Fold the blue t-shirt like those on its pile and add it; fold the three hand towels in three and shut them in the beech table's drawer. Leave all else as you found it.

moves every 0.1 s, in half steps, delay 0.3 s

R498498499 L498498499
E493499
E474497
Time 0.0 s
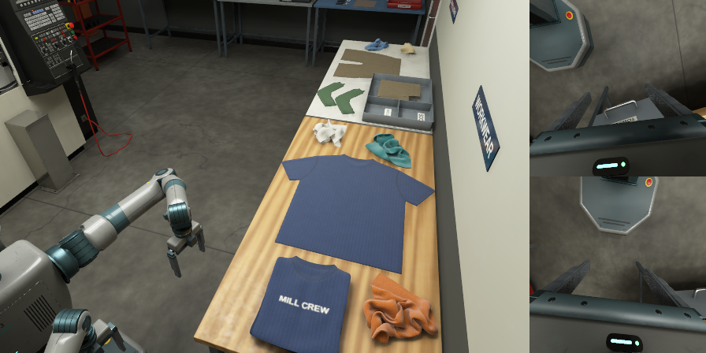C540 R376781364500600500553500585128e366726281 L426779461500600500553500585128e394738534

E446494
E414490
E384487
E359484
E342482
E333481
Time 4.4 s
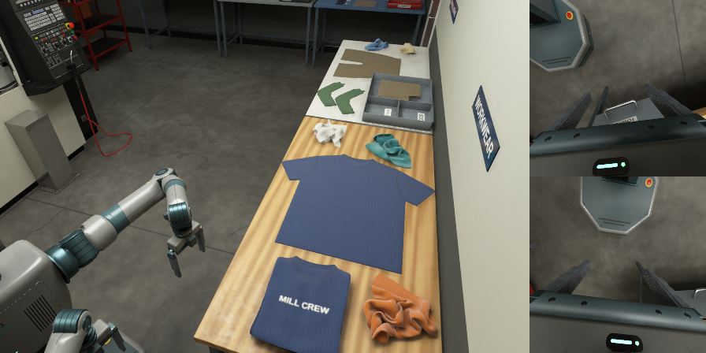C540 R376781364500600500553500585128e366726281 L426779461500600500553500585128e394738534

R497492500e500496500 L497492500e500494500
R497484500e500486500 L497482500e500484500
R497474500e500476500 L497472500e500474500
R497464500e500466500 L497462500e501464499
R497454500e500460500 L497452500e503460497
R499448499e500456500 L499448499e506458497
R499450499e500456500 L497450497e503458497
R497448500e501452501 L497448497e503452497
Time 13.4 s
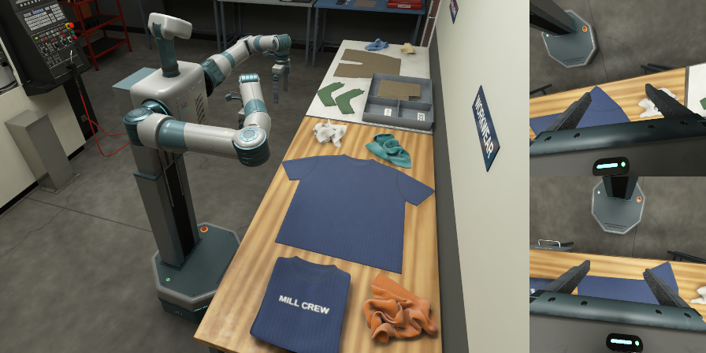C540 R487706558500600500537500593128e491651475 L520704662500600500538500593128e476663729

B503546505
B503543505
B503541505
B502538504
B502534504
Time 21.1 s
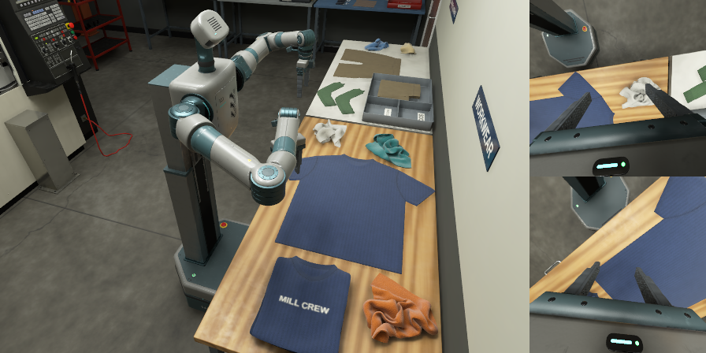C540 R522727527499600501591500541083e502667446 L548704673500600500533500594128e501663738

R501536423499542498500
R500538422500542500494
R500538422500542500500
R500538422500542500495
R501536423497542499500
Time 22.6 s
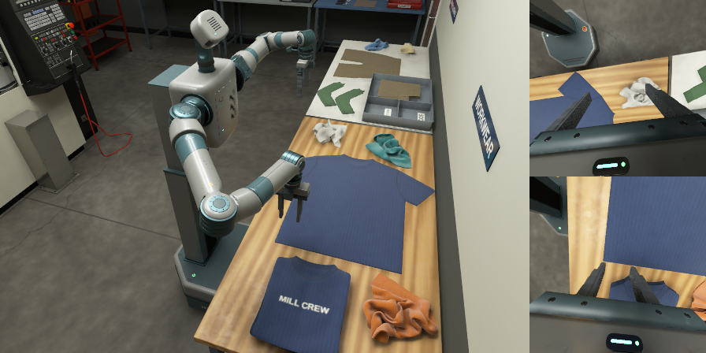C540 R523747488499600500595501468057e466677424 L548704673500600500533500594128e501663738

R497498499
R495498498
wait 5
L497500499
hold
L497502499500502500500
L497504499
L497506499498504501500
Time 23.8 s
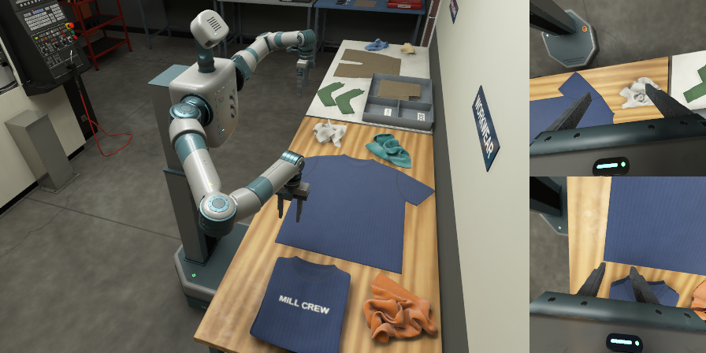C540 R522747487499600500595500468057e466677424 L548704673500600500533500594128e501663738

L497508499498504501500e498510501
L497510497498504501500e500514500
L497512497498506501500e502514499
Re502492499 L496514495498506501500e502514499
L496518495496508501500e499512498
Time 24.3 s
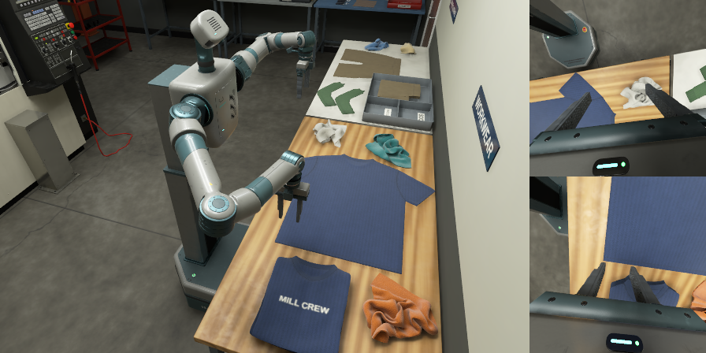C540 R522747487499600500595500468057e466677424 L548706673499600499535501594128e500664738

L497518492496508501500e500518500
L499520492496508501500e502518499
L499520490496510499500e501520497
L500522489496510499500e501518497
L498524488494512500500e501520496
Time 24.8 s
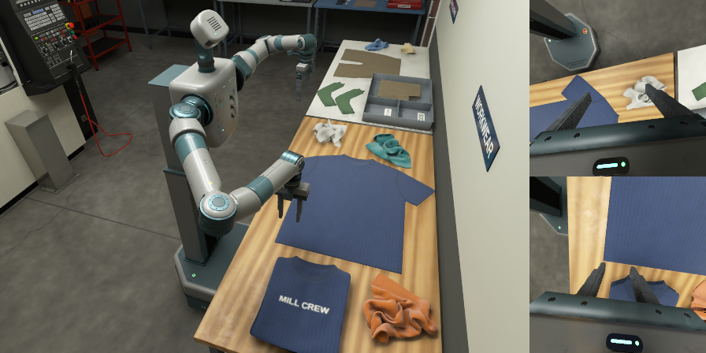C540 R522747487500600500595500468057e466676424 L548710672498600497540503592128e500667738

L497528486494512502500e503524497
R498498501 L500526481494514502500e511526494
L501528478494516500500e512526492
L500530477494516500500e510528492
L499530473492518501500e508530493
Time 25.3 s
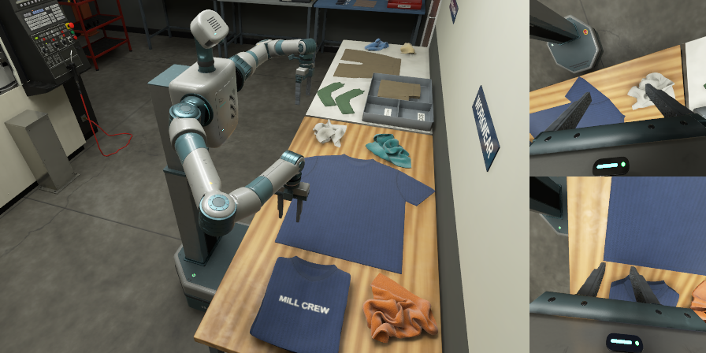C540 R522747487499600500595500468057e466676424 L549715670497600494547507588128e500672738

L500532470492518501500e515530488
L501530468492520501500e519528487
L503532465494520500500e519528489
L501530461493522498500e521528486
L502530457493524498500e524530485
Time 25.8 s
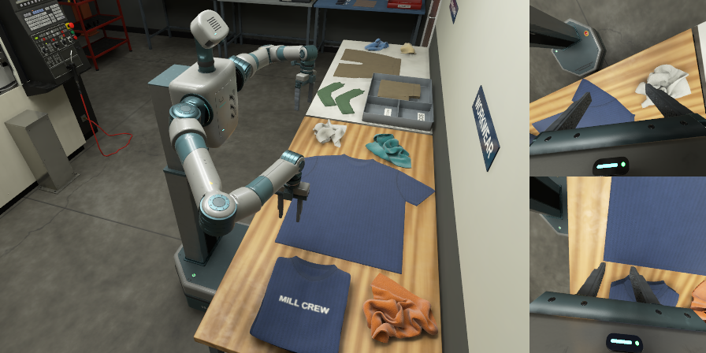C540 R523747488499600500595500468057e466676424 L549722665495599489558512581128e502678736

L501530455493524498500e528530482
L502528453493526498500e533532478
L502528453493526498500
L504526450492528496500
L503524448492528496500e536524475
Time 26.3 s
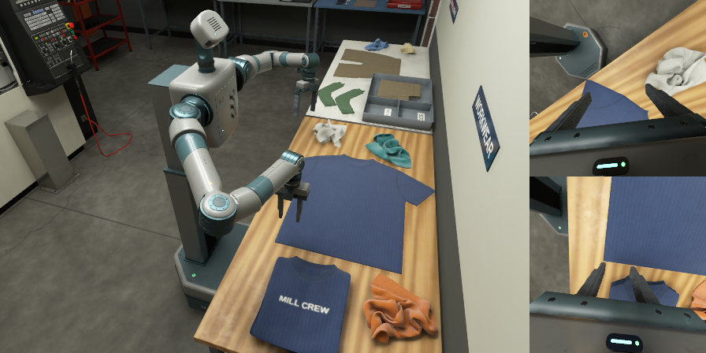C540 R523747488499600500595500468057e466676424 L550729656493599486571515569128e507685733

L503524448492530496500e538520474
L503522448494530496500e541514473
L503520448496530495500e543514472
L503518448496530495500e544512470
L502516451498530494500e544508470
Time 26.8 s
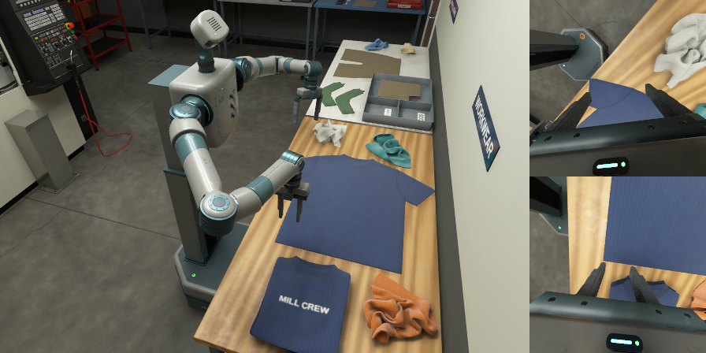C540 R523747488499600500595500468057e466676424 L551735645491598483585517550128e515690727

L502514453498530494500e544504470
L501512453498532494500e546498469
L501512455498532494500e544498470
L503510459500530494500e544494470
L504510463502530493500e544492470
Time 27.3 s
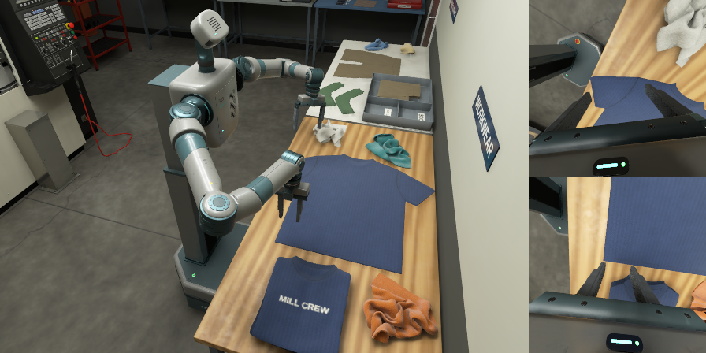C540 R523747488499600500595500468057e466676424 L552739635491598483594514532128e523692722

L503508465502528493500e543488470
L502506470502528493500e539484473
L503506471502526493500e537484472
L504506475504526492500e538482474
L505504477504526494500e538478474
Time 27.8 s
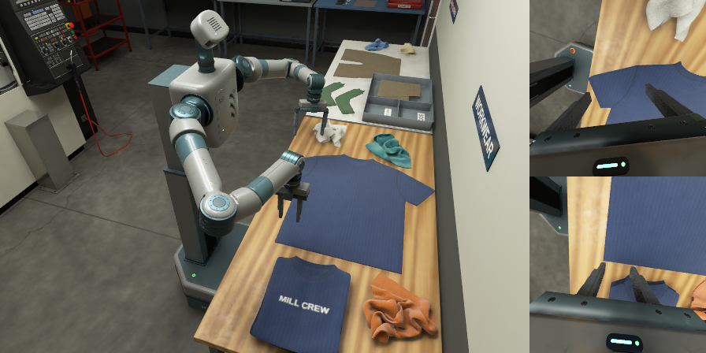C540 R523747488499600500595500468057e466676424 L553741627491599486599510511128e532690716

L504504482506524494500e536478475
L505502485506522494500e532478476
L504502488506522494500e529480479
L503502490504520494500e525478481
L504500492504518494500e523478481
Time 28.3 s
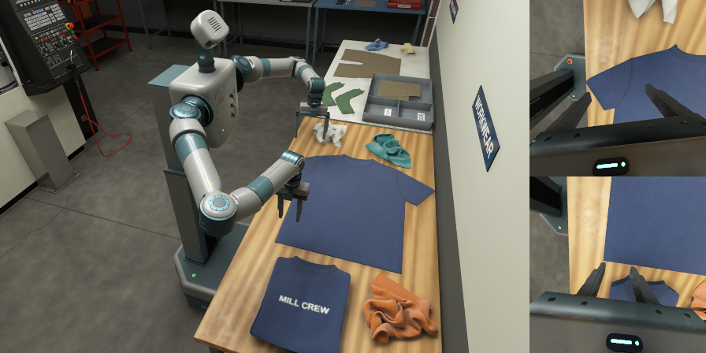C540 R523747487499600500595500468057e466676424 L555743622494599491600505492128e540686711

L504500494505516496500e522478484
L505500496505516496500
L505500496505514496500e518484485
L504500499505512496500e516482486
L504500499505510496500
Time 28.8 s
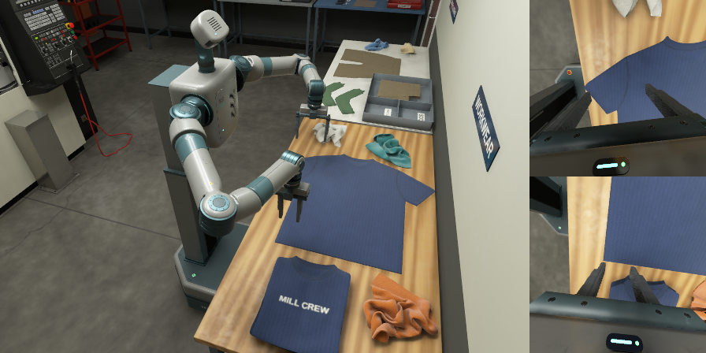C540 R522747487499600500595500468057e466676424 L556743620497600495598502478128e545681707

L502498499503508497500e512482492
L500498500503508497500
L501498502
L501498502501504497500
hold
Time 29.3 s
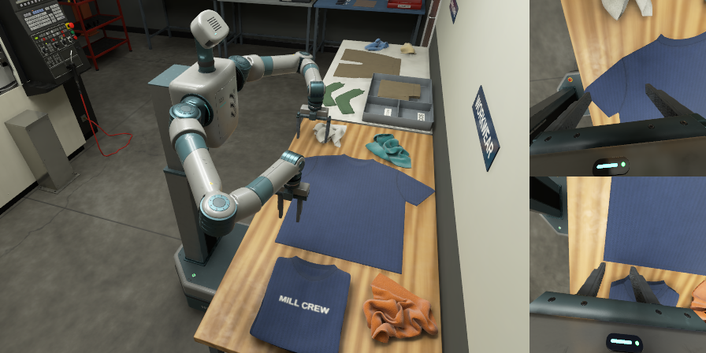C540 R522747487499600500595500468057e466676424 L557744620499600499596501470128e548678705

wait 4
L496498499
hold
hold
hold
R496502499 L493502498500500500497
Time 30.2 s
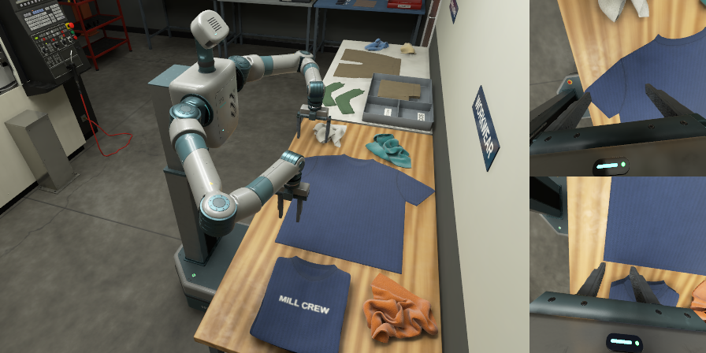C540 R523747487499600500595500468057e466676424 L558744620500600500595500468128e548677704

R496508499 L489506498500500500488
R491518499 L478516497
R489526500 L467524497502500499486
R487536498499502498500 L454536495e505514490
R487542498 L447544493500502500486e501522491
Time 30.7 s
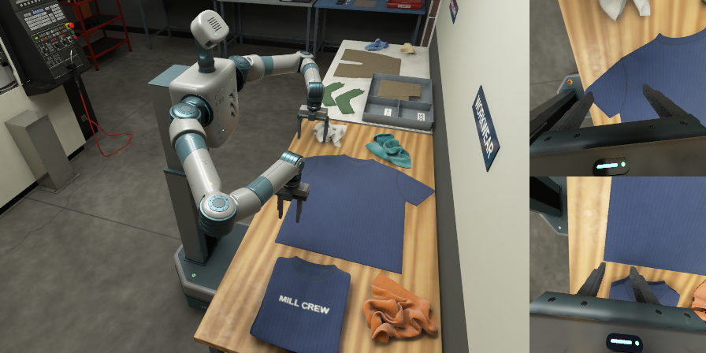C540 R522748487499600500595500468057e466676424 L556744619500600500595500468116e549677704

R487548498 L445548494
R487550500 L445552494500502500486
R487552500 L447554495501500502500
R487552500 L450556496501500502486
R490552501502500499500 L453558498
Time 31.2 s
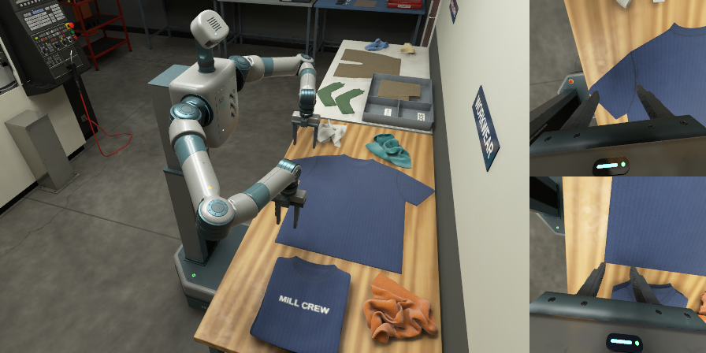C540 R520756487500600500595500468057e464680424 L547753618500600500595500468076e549681703

R492550501 L451558500500500500497
R492550503 L454560501
R492550503 L458560502
R494546502 L465556504
R496538501 L472548504
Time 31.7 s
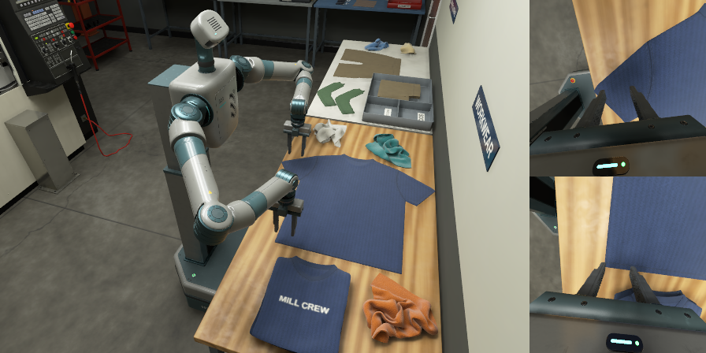C540 R518768487500600500595500467057e462685425 L537765618500600501595501468057e547690701

R498528501 L480536503
R496518501 L485524501
R498508501
R498502501
hold
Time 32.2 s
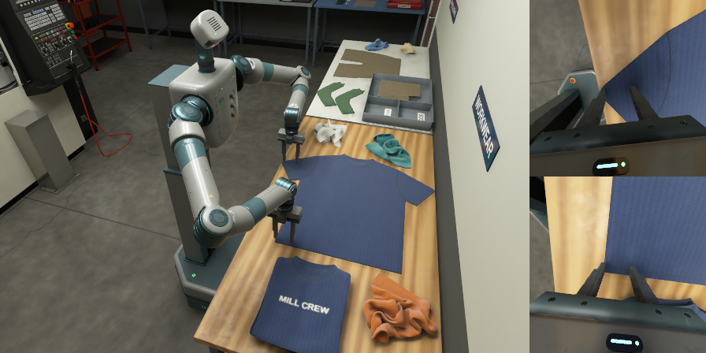C540 R517776487500600500595500468057e461690426 L531776618500600501595501468057e545697701

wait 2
L498500501
R502500499
R504502499 L498504501
L498504501499500498500
L498506501
R498500501 L498504501
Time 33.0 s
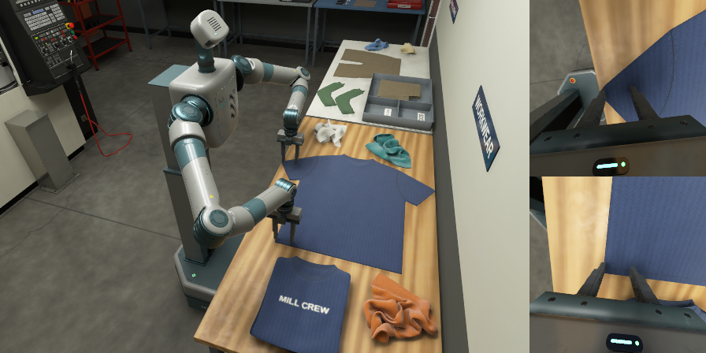C540 R518777487500600500595500468057e461691426 L530777618500600500595500468057e544698701

R498502501 L498504501
L500504500
R498502501 L500504500
R498502501 L500504500
L498504501
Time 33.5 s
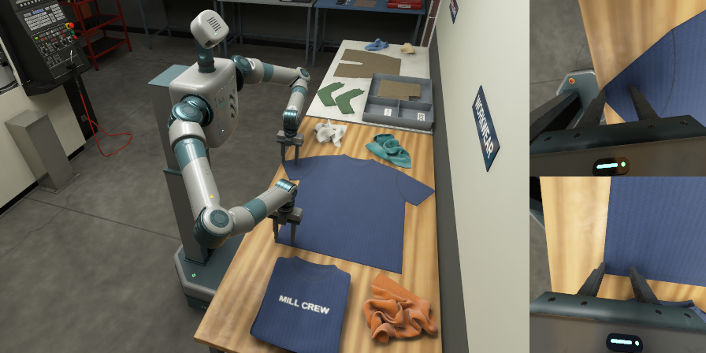C540 R518778487500600500595500468057e461691426 L530778618500600500595500468057e544699701

L498506501500500500497
R498502501 L498506501500500500496
L498506501
R500502500498500501494 L498504501500500500496
R502500499 L500504500
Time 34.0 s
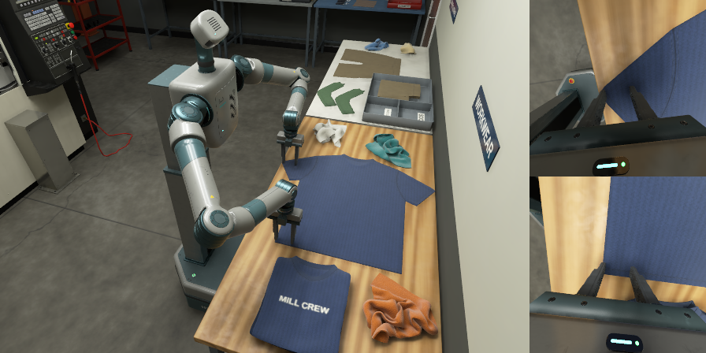C540 R518778487500600500595500468057e461691426 L530779618500600500595500468054e543699701

R504500499500500500490 L504504499500500500493
R506502500 L506504498
R506502500500500500492 L506502498500500500495
R506504500 L508504497
R506504498500500500497 L508504497500498500495
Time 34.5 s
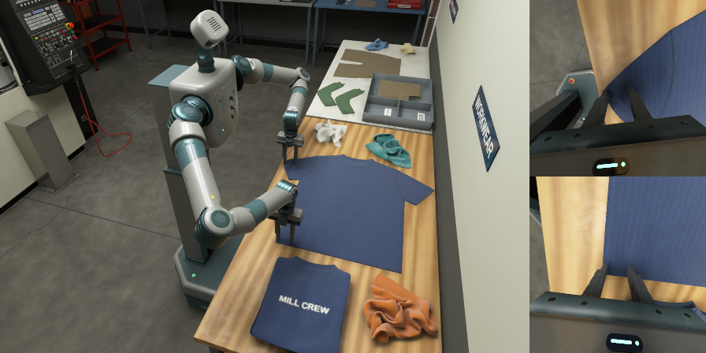C540 R519779487500600500595500468046e462692427 L531779618500600500595500467043e544699701

R506504498 L508502499
R506504498499500498494 L508502499499500498495
R508504497 L508504499499500498500
R506502498500500500495 L506504498500500500494
R507502495 L506504498
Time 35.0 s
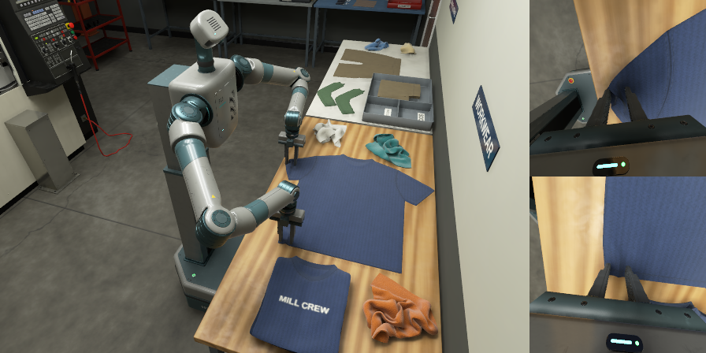C540 R520779487500600500595500467029e463692427 L532779617500600500595500468030e544699700

R505504496500500500495 L506504498500500500495
R507504495 L508504499
R506502498500500500494 L508502499500500500494
R508502497 L508504499
R506504498500500500496 L506504500500500500496
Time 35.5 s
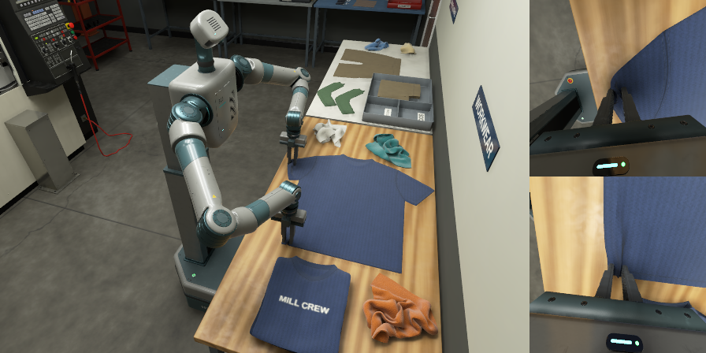C540 R522780486500600500595500467019e463692427 L534779617500600500595500468019e544699700

R507504495 L506504498
R505504496500500500496 L506504500501500497497
R505502496 L506504498
L506502500
R502504499 L504504499500498500500
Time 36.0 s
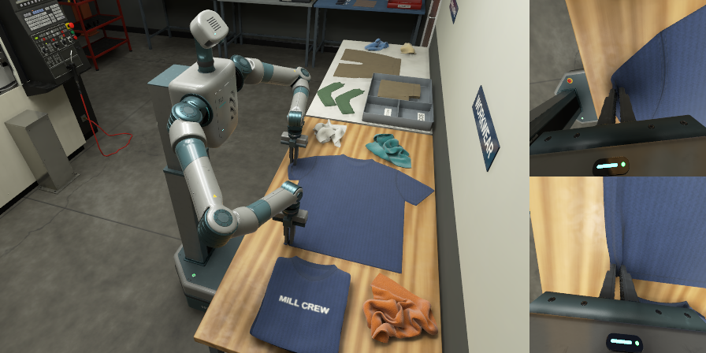C540 R523779486500600500595500468005e464692428 L535779616500600500595500467005e545698700

hold
R500502500500500500490
hold
hold
R500504500
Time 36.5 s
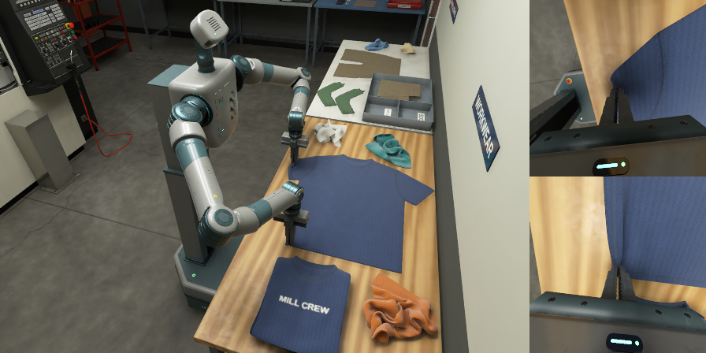C540 R524779485500600500595500468005e465692428 L536779616500600500595500468004e545698699

L501502502
hold
L501504502
hold
R497502499
hold
hold
hold
R500504500
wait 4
R497502499
hold
hold
hold
R498504501
hold
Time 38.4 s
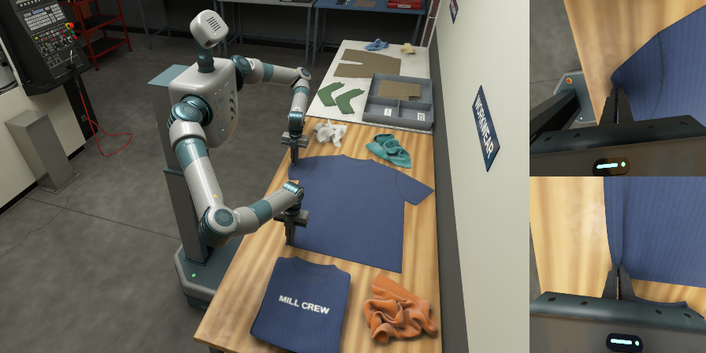C540 R524779485500600500595500468005e465692428 L536779616500600500595500468004e545698699

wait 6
R498502501
hold
hold
R500504500
hold
hold
hold
R497502499
hold
hold
R498504501
hold
hold
hold
hold
hold
R498502501
hold
hold
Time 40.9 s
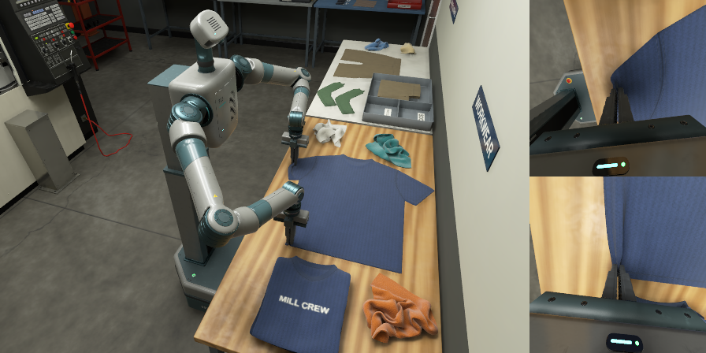C540 R524779485500600500595500468005e465692428 L536779616500600500595500468004e545698699

R497504499
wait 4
R500502500 L503502501
R500500500 L504496501
R499498498 L510488499
R501494497501500502500 L515478495
R503490497501500504500 L523466492
R503488497 L528458490
R505486496501500504500 L532454489
R506484498501500504500 L536454487
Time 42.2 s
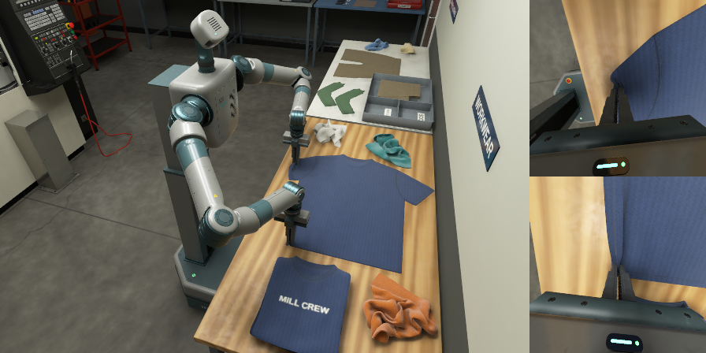C540 R524779485499600500595501468005e465692428 L538777616500600500595500468004e546697699

R508484497502500506500 L538454487
R508484497502500506500 L540454486
R509484497502500506500 L540454486
R509484495502500506500 L540454486
R511484494502500506500 L540456486
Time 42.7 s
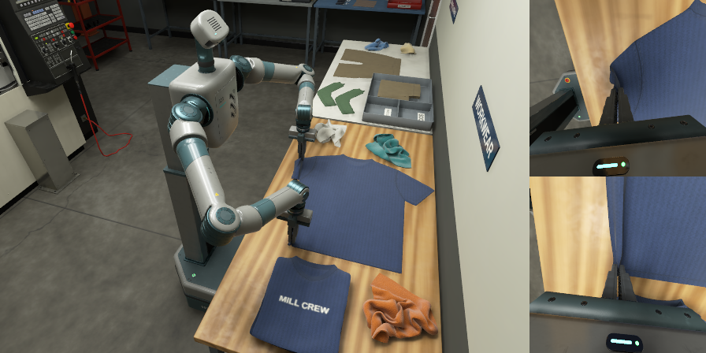C540 R526776485496600502595504468005e466690428 L545768613500600500595500468004e549693698

R511484494503500508500 L542456485503500501500
R511484494501500510500 L543456485503500503500
R511484496502500512500 L543456485502500506500
R513484495503500514500 L545454484503500508500
R515482495505500513500 L547452483503500508500
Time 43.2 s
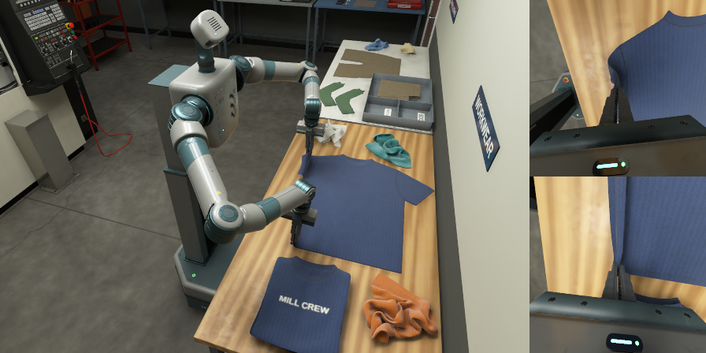C540 R528773483491600503594509468005e469689429 L554759610499600501595501468004e553688695

R514482493505500513500 L547452483503500508500
R514482493505500513500 L549454483503500508500
R515484495505500513500 L547460483503500508500
R517486494505500513500 L549466483503500508500
R517488494505500513500 L550474485503500508500
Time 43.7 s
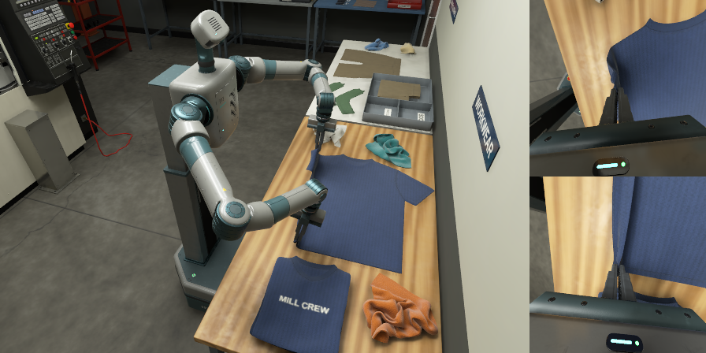C540 R531770482482598506593519468005e474687431 L565749606494600502595507468004e557683690

R515490495505500513500 L549480483503500508500
R513494495503500514500 L547492483503500508500e521492459
R513498495503500514500 L547502483503500508500e521494457
R513500495503500514500 L547510483503500509500
R513502495505500513500 L548518485503500509500
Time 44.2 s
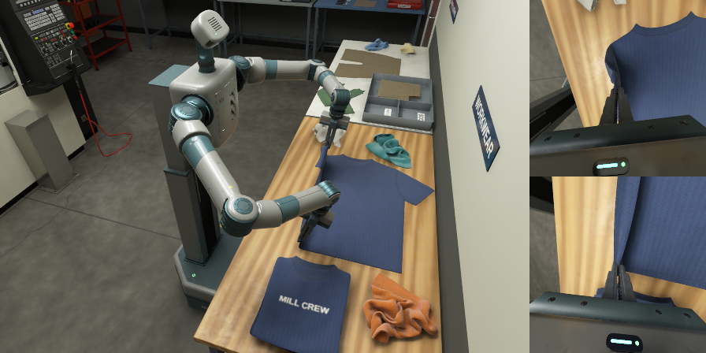C540 R536768481471595510590531469004e481687434 L576743602487599505594514468004e563680681

R513504495505500515500 L548526485503500509500
R513506495505500515500 L547530483503500509500
R513506495505500515500 L545534484505500509500
R511508496505500513500 L545536484505500509500
R509508497505498513500 L543538485505500507500
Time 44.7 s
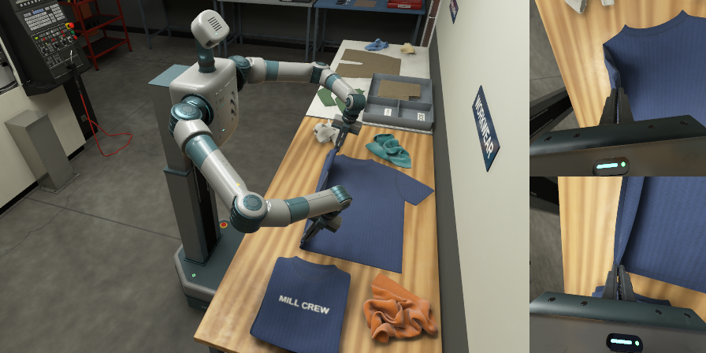C540 R538768480462592513587540470004e486687438 L586747599480598507593521469004e566680674

R509508497505500513500 L542538485503500508500
R508506497505500513500 L540536486502500506500
R506506498502500512500 L540536486502500506500
R506508498501500510500 L538534489501500504500
R506508498501500508500 L536536487501500504500
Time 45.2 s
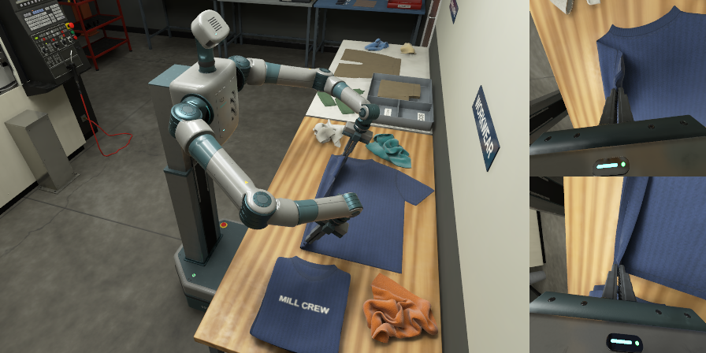C540 R541770479452586516582550472004e493690444 L596755596473596510591529469004e569683663

R506510498503500508500 L534536488
R506510498503500508500 L534538488501502502500
R504510499503498509500 L533540491503502501500
R504510499503498508500 L532542489503500503500
R504510499503500508500 L530542489503500503500
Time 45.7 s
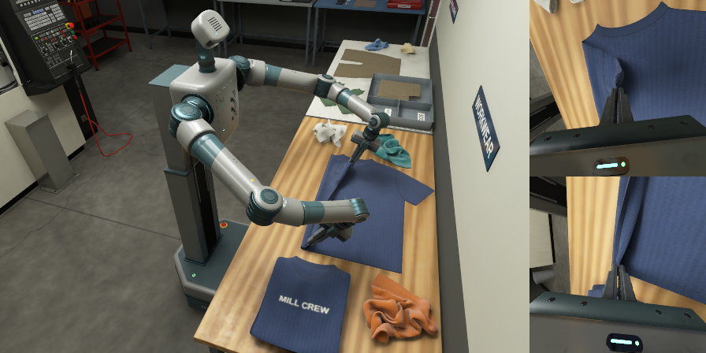C540 R543772478446582518578557473004e498691449 L604763593469594511589533470004e570687652

R503510497503500508500 L526540491
R502508499503500508500 L523534492501500502500
R500508500 L518530496
L511522496
R498504501499500503500 L506514498
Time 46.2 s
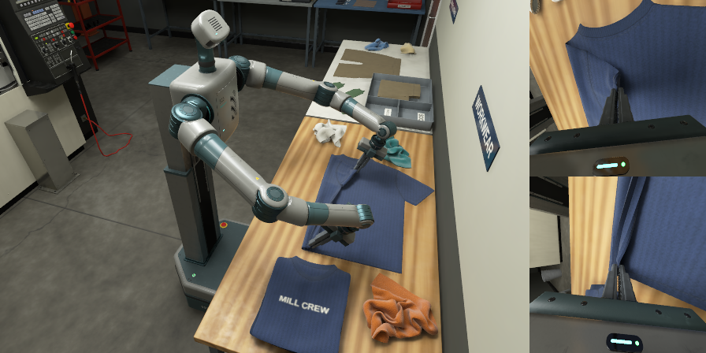C540 R544775478441578520574562475004e503694454 L611772591466593512588536470004e570690638

L502506499
R496500501501500502500
hold
hold
hold
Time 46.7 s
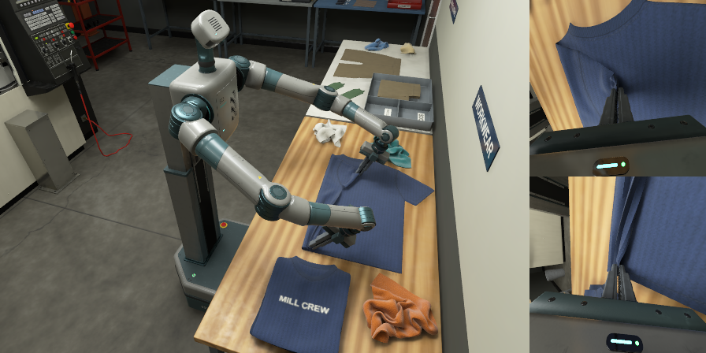C540 R545776478439577520573564475004e505695458 L613776590465593512588537470004e570692631

hold
hold
L496496501501500502500
hold
L496496501
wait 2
R498496501499500498510 L497498503499500498503
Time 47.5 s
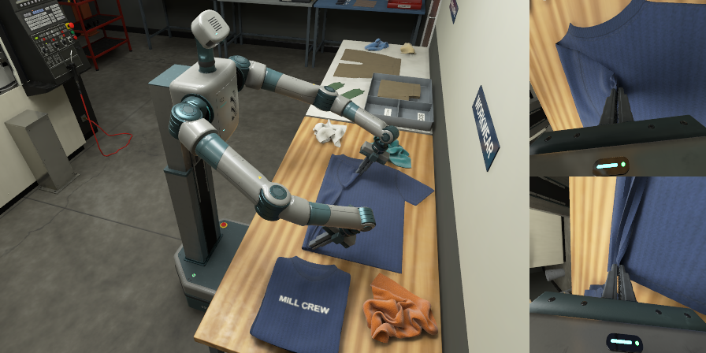C540 R545776478439577520573564475004e505695458 L613776590465593512588537470004e569692630

R498496501499500496505 L496498501499500496505
R500498500497500491500 L498498501498500494500
R500498500495500487500 L497496499497500492504
R503498501493500481504 L500496500497500491500
R504496501494500477509 L502498499495500487505
